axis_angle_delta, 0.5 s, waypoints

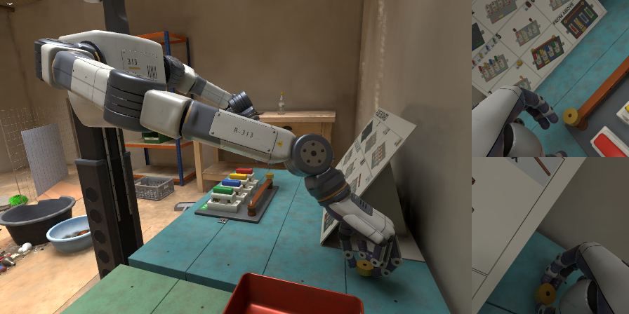R 781 -235 827, 0 0 -100, 100 -9 0, 22, tips 16 28 124, 24 65 125, 6 65 125, -10 41 65, -21 39 59. L 485 145 897, 0 -1 -100, -98 22 0, 37, tips 15 -21 125, 23 -72 125, 6 -73 126, -10 -40 66, -21 -40 59. Base. Camera 734 -684 1138, -38 89 -25, 92 38 -5

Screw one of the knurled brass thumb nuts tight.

right position: -7.7 2.8 6.5; rotation: 0.01 0.00 1.00 41.2; gripper: 0.6; thumb: 0.1 1.5 -0.4; index: -0.1 -0.8 -0.2; middle: 0.0 -0.8 -0.3; ring: 0.0 0.0 -0.5; little: 0.1 0.0 -0.4
left position: 2.4 -3.0 -1.7; rotation: 0.01 0.01 1.00 41.3; gripper: 3.7; thumb: 0.0 0.0 0.0; index: 0.0 0.0 0.0; middle: 0.0 0.0 0.0; ring: 0.0 0.0 -0.1; little: 0.0 0.0 0.0
base: 0.0 0.0 0.0
